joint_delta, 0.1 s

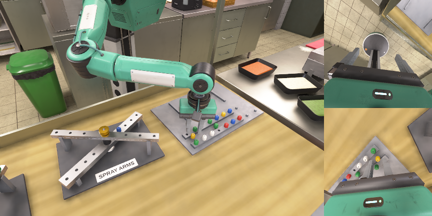R joints 59 52 -58 77 -110 91 -103, 660 -449 57, 1 0 -100, -85 -53 -1, 28. L joints 111 24 -81 123 -65 94 -79, 370 26 353, 1 0 -100, 0 -100 0, 110. Torso joints 713. Base. Camera 823 -899 549, -42 64 -65, 83 56 1

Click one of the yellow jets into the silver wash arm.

R491494495491495485498500 B500500500
